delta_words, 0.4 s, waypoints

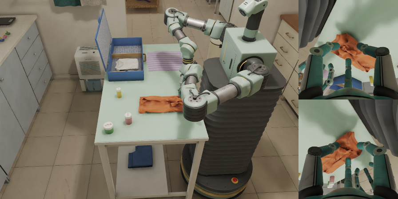R 224 914 1167, 1 98 -19, 34 -18 -92, 50, tips 0 -33 147, 28 17 147, -28 16 147. L 209 915 1034, -2 98 22, -27 20 -94, 50, tips 0 33 146, 29 -16 146, -29 -16 146. Base. Camera 1855, 0 66 75, 100 1 0

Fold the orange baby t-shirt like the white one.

R right 4 away 6 tipnear 1 cw 2 open 1t500500500i500500500m500500500 L right 12 away 2 ccw 3 tipright 2 open 1t500500500i500500500m500500500 B500500500
